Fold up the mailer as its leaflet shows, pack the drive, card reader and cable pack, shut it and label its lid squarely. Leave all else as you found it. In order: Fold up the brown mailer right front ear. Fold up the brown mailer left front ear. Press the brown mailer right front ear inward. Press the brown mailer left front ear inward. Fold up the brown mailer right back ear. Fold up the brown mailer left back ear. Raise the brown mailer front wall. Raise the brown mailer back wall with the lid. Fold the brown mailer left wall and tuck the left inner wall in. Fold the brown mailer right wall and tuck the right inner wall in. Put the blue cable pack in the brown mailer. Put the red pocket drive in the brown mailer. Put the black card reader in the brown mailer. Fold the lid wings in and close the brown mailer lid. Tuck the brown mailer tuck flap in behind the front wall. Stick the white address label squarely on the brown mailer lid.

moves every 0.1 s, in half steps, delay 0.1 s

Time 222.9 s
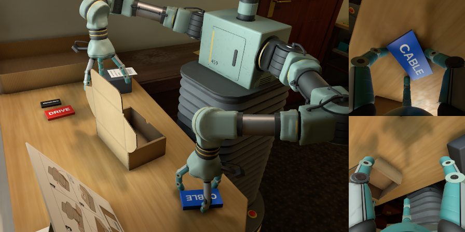C533 R443624495510599491562501578142t500418647i571541646m429541646e440572570 L526657397500600500514500401083t500547647i544475647m456475647e594583388

L502498501t500497500i496502500m504502500
Lt500496500i496503500m504502500
Lt500498499i497502499m503502499
Lt500493499i490506498m510506498
Lt500488498i483510496m516510496
Lt500486497m516510496
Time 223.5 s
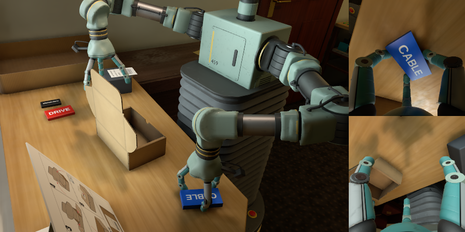C533 R443624495510599491562501578142t500418647i571541646m429541646e440572570 L526657397500600500514500401070t500546646i535478646m465478646e594583388

Lt500482497i487511497m513511497
L500496500t500484497i495510498m505509498
Lt500488498i503508500m497508500
L501496498t500490499i507506501m493507501
Lt500492499i507504501m493505501
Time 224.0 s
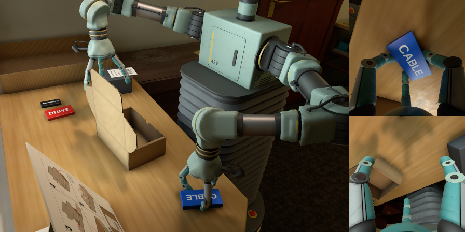C533 R443624495510599491562501579142t500418647i571541646m429541646e440572570 L526657397500600500514500401059t500545646i527480645m473480645e594583388

L502498499t500493500i506503501m494503501
Lt500494499i505503500m495502500
Li505502500m495501500
Lt500493499i504503500m496503500
Lt500488499i501506500m499506500
Lt500485497i496510498m505510498
